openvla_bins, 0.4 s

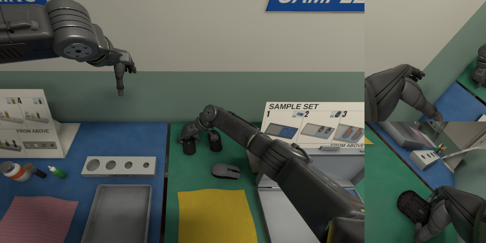R 29 96 777, 0 61 79, -100 6 -5, 34, tips 13 7 96, 13 70 95, 5 37 57, -8 34 51, -17 33 47. L -156 -116 476, 0 61 79, -15 78 -61, 81, tips 13 10 103, 18 -89 104, 3 -90 105, -11 -90 102, -24 -88 86. Base. Head 0 52. Camera 682, 0 -61 -79

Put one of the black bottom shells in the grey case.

128 110 106 128 128 128 61 128 131 127 129 126 127 128 128 126 128 129 127 128 129 126 128 128 128 128 128 128 255 128 128 128 128 128 128 128 128 128 128 128 128 128 128 128 128 128 128 128 128
